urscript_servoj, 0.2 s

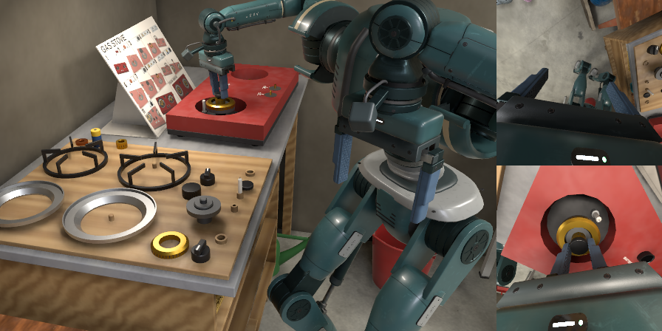R joints 77 125 -84 119 -87 88 -17, 169 -548 116, -9 -1 -100, 20 -98 0, 32. L joints 119 70 -89 127 -64 106 -107, 315 272 269, 0 0 -100, 22 -98 0, 110. Torso joints 350. Base. Camera 699 643 586, -41 -78 -48, -89 46 0
servoj([1.3519, 2.1758, -1.4732, 2.0747, -1.5259, 1.5306, -0.3006]) # right
rq_move(180) # right
servoj([2.0794, 1.2194, -1.5571, 2.2129, -1.1223, 1.8472, -1.8649]) # left
rq_move(0) # left
set_torso([0.350])
set_base([0.000, 0.000, 0.0000])

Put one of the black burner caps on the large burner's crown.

servoj([1.3481, 2.1733, -1.4899, 2.0748, -1.5345, 1.5121, -0.2987]) # right
rq_move(255) # right
